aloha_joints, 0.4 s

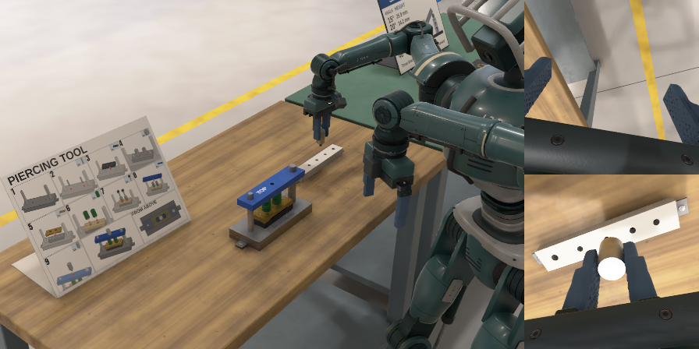R joints 83 117 -91 122 -92 82 -107, 226 -509 125, 0 -1 -100, 93 38 0, 24. L joints 127 34 -107 107 -60 87 -113, 400 116 298, 0 0 -100, 0 100 0, 110. Torso joints 464. Base. Camera 1055 1103 1052, -32 -80 -51, -93 37 0
[2.210, 0.593, -1.866, 1.863, -1.048, 1.511, -1.965, 1.00, 1.457, 2.043, -1.593, 2.133, -1.601, 1.439, -1.867, 0.22, 0.464, 0.000, 0.000, 0.000]

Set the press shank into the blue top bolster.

[2.211, 0.594, -1.865, 1.864, -1.048, 1.510, -1.965, 1.00, 1.500, 1.748, -1.486, 2.134, -1.556, 1.569, -1.944, 0.00, 0.465, 0.000, 0.000, 0.000]
